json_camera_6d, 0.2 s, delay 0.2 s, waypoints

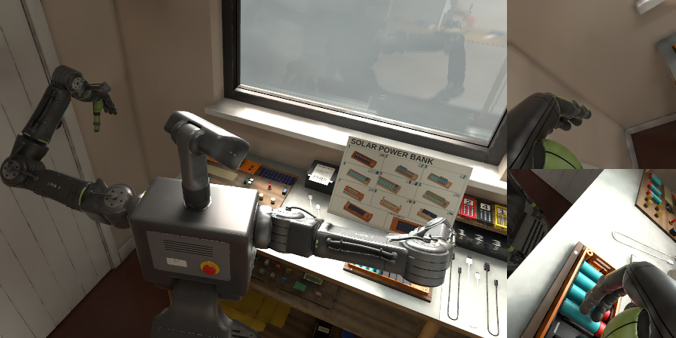R 427 310 1195, -1 79 61, -90 -28 34, 21, tips 15 29 124, 24 64 125, 6 64 124, -10 40 66, -21 39 60. L -510 -169 1276, -2 79 62, -17 61 -78, 96, tips 15 12 123, 21 -106 124, 4 -106 125, -13 -107 122, -28 -104 102. Base. Camera 1006, 3 -79 -62
{"right": {"position": [0.427, 0.310, 1.195], "rotation": [-0.440, 0.548, -0.711, -0.898, -0.276, 0.343], "gripper": 0.021, "thumb": [0.015, 0.029, 0.124], "index": [0.024, 0.064, 0.125], "middle": [0.006, 0.064, 0.124], "ring": [-0.010, 0.040, 0.066], "little": [-0.021, 0.039, 0.060]}, "left": {"position": [-0.510, -0.169, 1.276], "rotation": [0.985, 0.125, -0.120, -0.171, 0.606, -0.777], "gripper": 0.096, "thumb": [0.015, 0.012, 0.123], "index": [0.021, -0.106, 0.124], "middle": [0.004, -0.106, 0.125], "ring": [-0.013, -0.107, 0.122], "little": [-0.028, -0.104, 0.102]}, "base": [0.000, 0.000, 0.000]}

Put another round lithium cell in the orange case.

{"right": {"position": [0.428, 0.303, 1.189], "rotation": [-0.439, 0.547, -0.712, -0.898, -0.274, 0.343], "gripper": 0.023, "thumb": [0.015, 0.029, 0.124], "index": [0.024, 0.065, 0.125], "middle": [0.006, 0.066, 0.125], "ring": [-0.010, 0.039, 0.066], "little": [-0.021, 0.040, 0.058]}, "left": {"position": [-0.510, -0.170, 1.277], "rotation": [0.985, 0.125, -0.120, -0.171, 0.605, -0.778], "gripper": 0.096, "thumb": [0.015, 0.012, 0.123], "index": [0.021, -0.106, 0.124], "middle": [0.004, -0.106, 0.125], "ring": [-0.013, -0.107, 0.122], "little": [-0.028, -0.104, 0.102]}, "base": [0.000, 0.000, 0.000]}
